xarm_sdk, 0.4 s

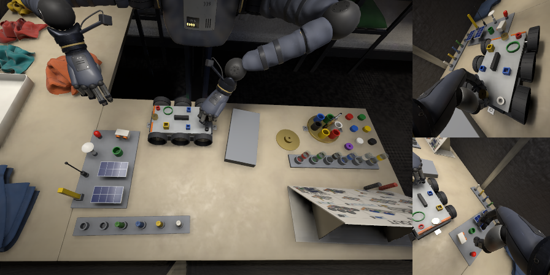R 481 -290 244, 0 0 -100, 91 42 0, 25, tips 15 27 124, 24 67 125, 6 67 125, -10 40 66, -21 39 59. L 447 43 80, 0 1 -100, -73 68 0, 19, tips 16 -30 124, 24 -64 125, 7 -64 125, -10 -43 56, -22 -42 51. Base. Camera 883 -7 744, -46 6 -89, 1 100 6
right.set_servo_cartesian([481.3, -290.1, 243.5, -179.9, -0.4, 115.0])
right.set_gripper_position(224)
right.move_thumb(14.8, 27.0, 123.9)
right.move_index(23.7, 67.3, 125.0)
right.move_middle(6.3, 67.2, 125.1)
right.move_ring(-9.7, 39.8, 66.0)
right.move_little(-21.4, 38.8, 59.4)
left.set_servo_cartesian([446.5, 43.0, 79.8, 179.9, 0.3, -133.2])
left.set_gripper_position(165)
left.move_thumb(15.7, -30.0, 124.1)
left.move_index(23.6, -63.7, 124.9)
left.move_middle(6.6, -63.5, 125.0)
left.move_ring(-10.2, -42.5, 55.9)
left.move_little(-21.9, -41.8, 51.1)
base.move(0.0, 0.0, 0.0)

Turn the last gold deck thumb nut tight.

right.set_servo_cartesian([481.3, -290.9, 243.1, -179.9, -0.4, 115.0])
right.set_gripper_position(221)
right.move_thumb(14.9, 27.3, 123.9)
right.move_index(23.7, 66.9, 125.0)
right.move_middle(6.2, 67.3, 125.1)
right.move_ring(-9.7, 39.9, 66.1)
right.move_little(-21.0, 39.2, 59.5)
left.set_servo_cartesian([447.2, 42.5, 80.8, 179.9, 0.2, -150.1])
left.set_gripper_position(34)
left.move_thumb(15.8, -39.8, 121.6)
left.move_index(22.8, -58.3, 123.5)
left.move_middle(6.5, -60.3, 123.5)
left.move_ring(-10.4, -42.7, 55.7)
left.move_little(-21.5, -41.7, 51.2)
base.move(-0.1, 0.0, 0.0)
